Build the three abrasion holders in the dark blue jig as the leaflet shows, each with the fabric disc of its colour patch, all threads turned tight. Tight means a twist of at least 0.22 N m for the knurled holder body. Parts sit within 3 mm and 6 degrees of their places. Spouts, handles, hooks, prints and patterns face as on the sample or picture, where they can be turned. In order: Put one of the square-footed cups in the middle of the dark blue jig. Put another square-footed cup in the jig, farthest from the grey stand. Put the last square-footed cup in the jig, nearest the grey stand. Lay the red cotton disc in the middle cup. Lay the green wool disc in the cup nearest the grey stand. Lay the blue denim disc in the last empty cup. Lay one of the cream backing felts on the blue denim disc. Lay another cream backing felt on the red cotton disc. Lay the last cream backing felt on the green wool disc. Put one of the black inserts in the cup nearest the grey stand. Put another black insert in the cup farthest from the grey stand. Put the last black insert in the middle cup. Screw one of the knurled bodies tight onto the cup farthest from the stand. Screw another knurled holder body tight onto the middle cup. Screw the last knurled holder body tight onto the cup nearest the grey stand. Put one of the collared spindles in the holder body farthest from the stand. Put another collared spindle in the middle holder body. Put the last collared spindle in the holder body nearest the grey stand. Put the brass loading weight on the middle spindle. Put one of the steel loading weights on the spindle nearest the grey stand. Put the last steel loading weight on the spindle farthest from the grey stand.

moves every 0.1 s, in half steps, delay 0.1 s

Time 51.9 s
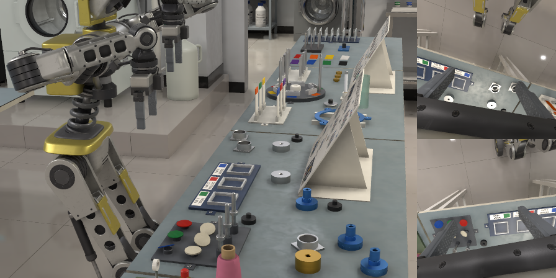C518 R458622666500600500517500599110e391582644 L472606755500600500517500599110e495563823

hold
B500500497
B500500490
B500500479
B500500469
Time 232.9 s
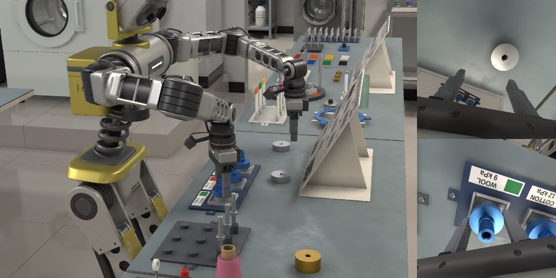C518 R505673666500600500494500600056e482591603 L564666760500600500508500600076e518599814

R502502500500608500500
R502502498500606498500
R502502498500606498500e495508495
R502502498500606500500
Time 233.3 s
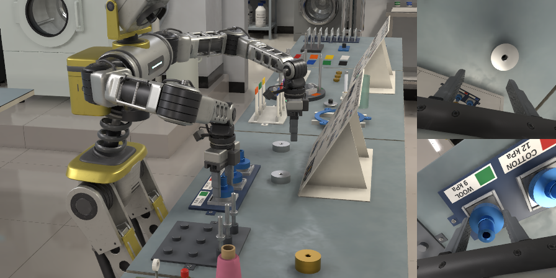C518 R505673666500600500567500575056e482593602 L564666760500600500508500600076e518599814

R502502498500606500500
R502502498500606500500
R502502498498608500500
R502502498498608500500e497508496
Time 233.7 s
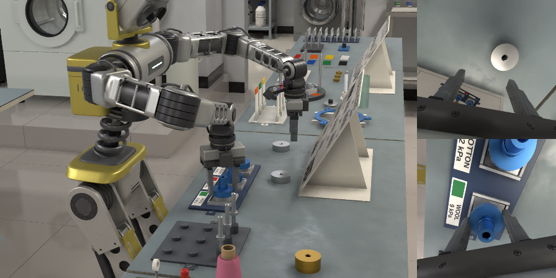C518 R505673666499600500600501506056e481596602 L564666760500600500508500600076e518599814

R500502498500606498500
R500502498498606498500
R500502498498606500500
R500502498500606500500e495512497
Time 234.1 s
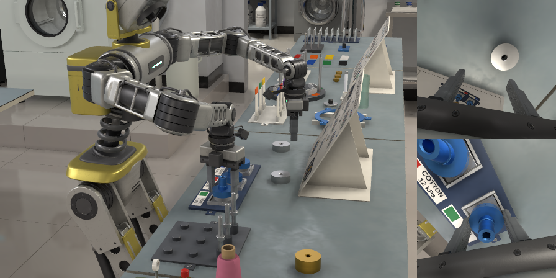C518 R506673666500600500574500433056e480599601 L564666760500600500508500600076e518599814

R500502498500606500500
R500502500498606500500
R500502500498608500500
R500502500500608500500e498510500
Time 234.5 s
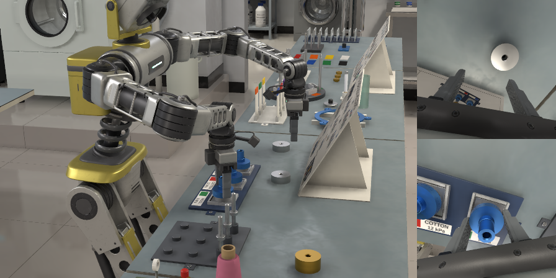C518 R506673666500600500506500400056e479602601 L564666760500600500508500600076e518599814

R500502500500606500500
R500502500498606500500
R500502500500606500500
R500502500500606500500
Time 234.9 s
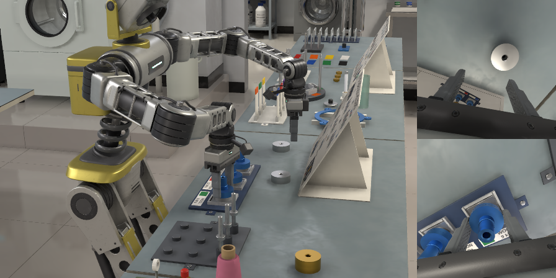C518 R506673666500600500433500426056e478605600 L564666760500600500508500600076e518599814

R500502500500606500500e498512502
R500502500500606500500
R500502500500584500500
R500502500500542500500
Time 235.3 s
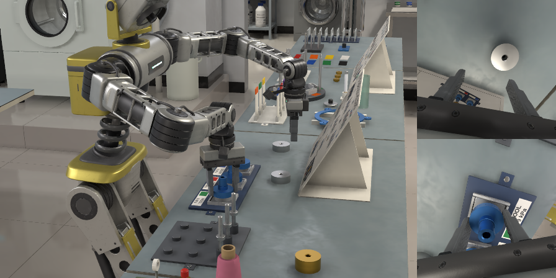C518 R505673666500600500400500493056e477608600 L564666760500600500508500600076e518599814

hold
hold
R500502500500500502510
hold
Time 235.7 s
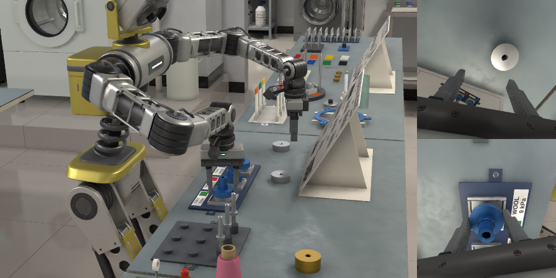C518 R505673666500600500400500504058e477608600 L564666760500600500508500600076e518599814

hold
hold
R500498502500492498500
R500498502500454500500
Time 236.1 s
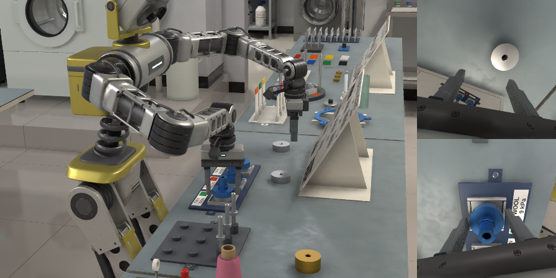C518 R505673666500600500400500502066e477608600 L564666760500600500508500600076e518599814

R500500500500412500500
R502500500500392500500e506482501
R500500500500390500500
R500500500500390500500
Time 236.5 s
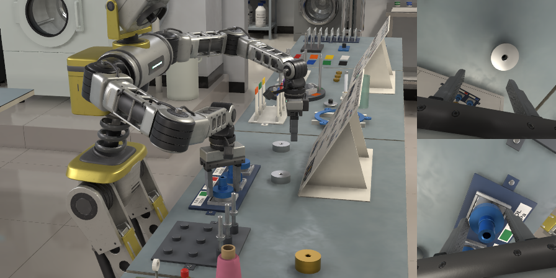C518 R506673666500600500417500444066e478605601 L564666760500600500508500600076e518599814

R498500500500390500500e507482503
R500500500500388500500
R500500500500388500500
R500500498500390500500
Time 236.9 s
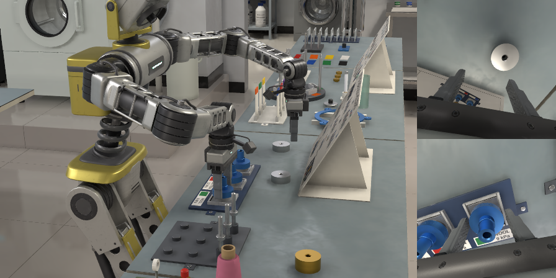C518 R506673666500600500485500401066e479602601 L564666760500600500508500600076e518599814

R500500500500390502500e504482499
R500500500500390502500
R500500500500390500500
R500500500500390500500e504484501
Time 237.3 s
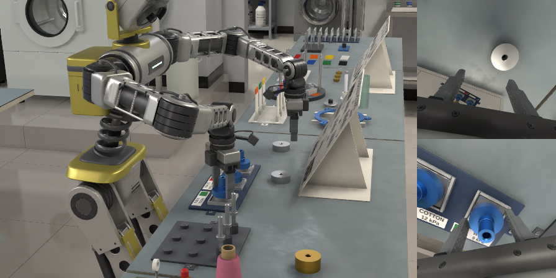C518 R505673666499600500561500421066e480599601 L564666760500600500508500600076e518599814

R500500500500388500500
R500500500500388500500
R500500500500390500500
R500500500500390502500e504482501
